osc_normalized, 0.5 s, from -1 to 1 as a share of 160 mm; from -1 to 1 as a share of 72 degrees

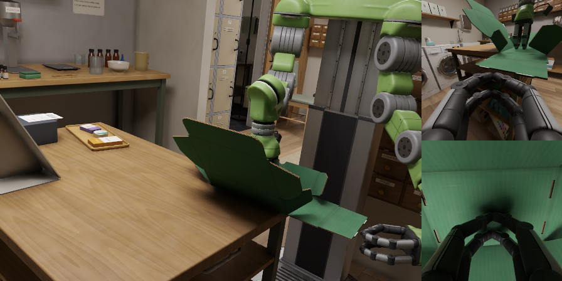R 558 54 876, 0 7 -100, -6 100 7, 0, tips 19 -3 145, 18 6 146, -18 4 146, -18 -5 145. L 524 340 834, 59 -80 -9, -81 -58 -7, 0, tips 18 8 146, 18 -5 146, -18 -7 146, -18 6 146. Base. Camera 1355 527 1277, -74 -61 -30, -65 75 9

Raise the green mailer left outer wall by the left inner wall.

[0.000, 0.000, 0.000, 0.000, 0.000, 0.000, 1.00, 0.000, 0.000, 0.000, 0.000, 0.000, 0.000, 0.000, 0.000, 0.000, 0.000, 0.000, 0.000, 0.020, -0.254, 0.198, 0.013, 0.009, -0.029, 1.00, 0.000, 0.000, 0.006, 0.000, -0.006, -0.001, 0.000, -0.008, 0.000, 0.000, 0.013, -0.001, 0.000, 0.000, 0.000]
